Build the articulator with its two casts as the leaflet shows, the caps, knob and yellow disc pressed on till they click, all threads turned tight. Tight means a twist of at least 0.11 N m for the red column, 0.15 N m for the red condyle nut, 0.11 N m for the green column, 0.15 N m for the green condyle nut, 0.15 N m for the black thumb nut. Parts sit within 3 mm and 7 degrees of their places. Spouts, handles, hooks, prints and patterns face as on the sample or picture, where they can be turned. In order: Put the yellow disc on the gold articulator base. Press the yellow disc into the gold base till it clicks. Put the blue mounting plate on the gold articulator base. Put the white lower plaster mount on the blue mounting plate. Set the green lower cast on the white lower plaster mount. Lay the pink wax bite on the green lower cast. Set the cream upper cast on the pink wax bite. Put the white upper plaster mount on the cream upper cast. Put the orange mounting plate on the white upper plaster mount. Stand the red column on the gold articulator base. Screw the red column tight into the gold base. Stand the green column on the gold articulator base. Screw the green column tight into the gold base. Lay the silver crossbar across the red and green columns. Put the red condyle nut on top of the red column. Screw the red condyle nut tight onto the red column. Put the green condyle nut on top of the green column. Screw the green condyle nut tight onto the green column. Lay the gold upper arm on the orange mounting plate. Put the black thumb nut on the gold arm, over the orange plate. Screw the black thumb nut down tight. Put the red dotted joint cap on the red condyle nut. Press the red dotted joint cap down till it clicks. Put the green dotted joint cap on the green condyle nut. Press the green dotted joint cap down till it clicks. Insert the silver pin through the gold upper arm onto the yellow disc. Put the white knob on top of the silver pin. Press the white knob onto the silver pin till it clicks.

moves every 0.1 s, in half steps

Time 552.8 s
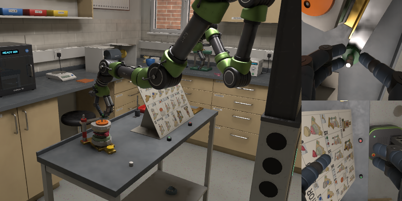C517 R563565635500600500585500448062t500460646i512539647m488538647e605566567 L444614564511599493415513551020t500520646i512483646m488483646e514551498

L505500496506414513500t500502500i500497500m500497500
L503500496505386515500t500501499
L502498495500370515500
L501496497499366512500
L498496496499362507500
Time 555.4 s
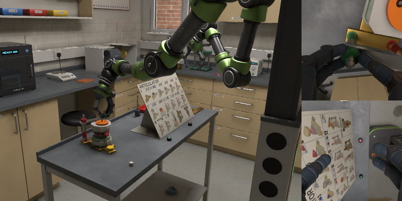C517 R563565635500600500585500448062t500460646i512539647m488538647e605566567 L444615564503600501424503435015t500517644i512485647m488484646e511544509

L502496499500552500500
L502496499502550499500
L502496499502548499500
L502496499503548501500
L502496499501546502500
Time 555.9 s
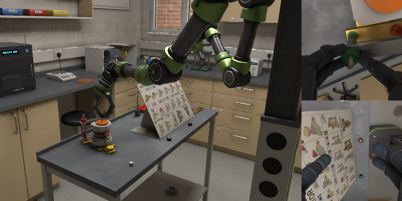C517 R563565636500600500585500448062t500460646i512539647m488538647e605566567 L444615564503600500406503467015t500517644i512485647m488484646e515549503

L502496499500546500500
L502496499500548500500
L502496499502548499500
L502496499502548499500
L502496499502546499500
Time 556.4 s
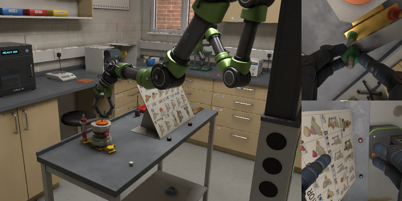C517 R563565636500600500585500448062t500460646i512539647m488538647e605566567 L444615564503600499400503501015t500517644i512485647m488485646e517552499

L502494499500538500500
L504494498501528502500
L502494499501520502500
L502494499500516500500
L502494499500516500500
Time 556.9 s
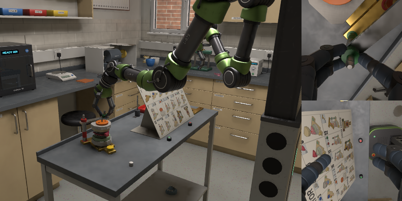C517 R563565636500600500585500448062t500460646i512539647m488538647e605566567 L444615565502600499402503522015t500517644i512484647m488485646e518554497

L503494496500516500500
L503494496500516500500t500474487i500524488
L501494497500516500500
L502494499500518500500
L503498496500500500500
